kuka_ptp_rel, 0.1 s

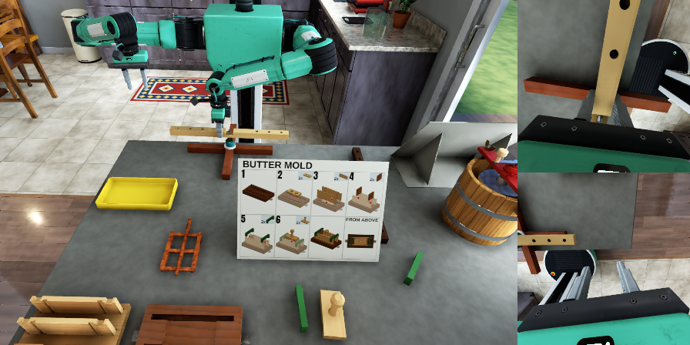R joints 106 80 -84 128 -75 105 41, 404 -385 284, 0 0 -100, 15 -99 0, 46. L joints 100 5 -108 108 94 -70 10, 424 -87 100, 0 -1 -100, -100 2 -1, 30. Torso joints 588. Base. Camera 1465 60 787, -76 1 -65, -1 100 2

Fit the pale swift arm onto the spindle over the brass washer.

L: PTP_REL {A1 -0.11, A2 -0.03, A3 -0.10, A4 -0.01, A5 -0.14, A6 0.08, A7 0.06}
L: GRIP(0.0)
